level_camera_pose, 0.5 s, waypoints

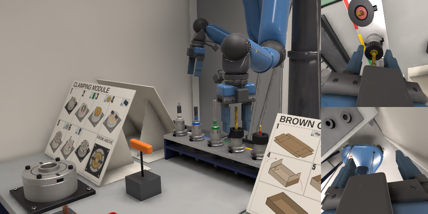R 153 193 1678, -18 98 -4, -24 -1 97, 94. L 201 268 950, 0 100 0, -97 0 -23, 49. Base. Camera 427, -1 21 98, 100 5 0
R538548670482598496476499597094 L550567488500600500403500477049 B500500500

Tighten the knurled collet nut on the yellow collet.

L550567488500600500477500403049
